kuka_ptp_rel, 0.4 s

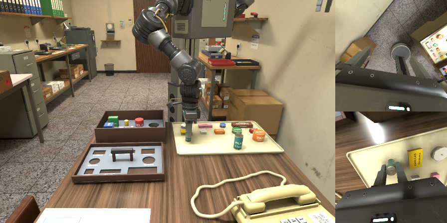R joints 63 54 -108 87 -49 -13 -116, 425 -444 41, 0 0 -100, -83 56 0, 25. L joints 142 31 -140 86 -77 44 130, 538 377 567, 0 0 -100, 0 -100 0, 110. Torso joints 912. Base. Camera 1045 -1031 489, -74 56 -37, 60 80 0

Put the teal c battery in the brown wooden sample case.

R: PTP_REL {A1 2.51, A2 2.13, A3 0.68, A4 4.09, A5 -3.14, A6 -0.54, A7 1.72}
R: GRIP(17.0)
L: PTP_REL {A1 0.11, A2 0.13, A3 0.04, A4 0.20, A5 -0.02, A6 -0.07, A7 0.08}
